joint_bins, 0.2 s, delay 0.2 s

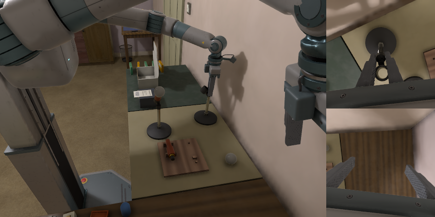R joints 110 -7 100 97 -92 -75 103, 601 -575 1231, 27 -10 -96, -24 -97 3, 128. L joints 76 15 -91 59 -100 80 28, 744 113 958, 0 0 -100, -28 -96 -1, 23. Torso joints 870. Base. Camera 320 -722 1494, 16 80 -58, 98 -20 0

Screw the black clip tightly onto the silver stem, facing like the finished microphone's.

128 128 128 128 128 128 128 255 129 128 125 129 129 127 50 26 128 128 128 128
